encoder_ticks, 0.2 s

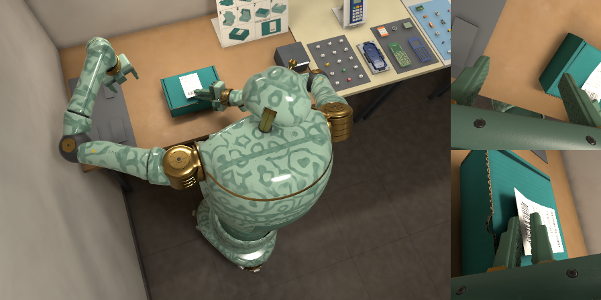R joints 63 25 -90 118 12 -55 13, 452 90 891, 58 72 -38, 54 1 84, 11. L joints 91 65 -67 101 132 -118 93, 504 344 1012, 10 -14 -99, 28 -95 16, 80. Torso joints 276. Base. Camera -213 252 2046, 32 -15 -93, -32 -95 4
2765,2335,1029,3396,2182,1418,2195,11,3088,2784,1282,3203,3552,705,3104,80,276,0,0,2048

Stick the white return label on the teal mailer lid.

2768,2335,1030,3406,2192,1403,2196,12,3088,2784,1282,3202,3552,705,3104,80,276,0,0,2048
